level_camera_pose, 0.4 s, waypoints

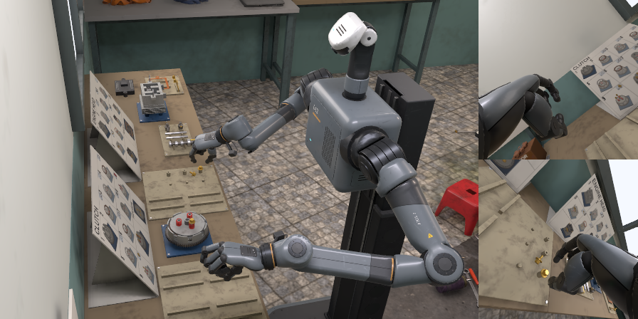R -100 1094 1637, -15 94 30, -99 -16 3, 17, tips 17 23 123, 26 69 124, 6 44 75, -13 40 67. L -34 956 936, -65 75 -4, 75 66 5, 13, tips 17 -26 108, 26 -67 110, 6 -44 75, -13 -40 67. Base. Camera 1154, 2 55 83, 100 -4 0
R475773659485594530401484503017t500500500i500500500m500500500r500500500 L491739484435575496575566505013t500500500i500500500m500500500r500500500 B500500500

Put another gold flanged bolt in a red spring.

R475779660485594530401484502018t500499500 L491739484435576496576565505012r500500499 B500500499
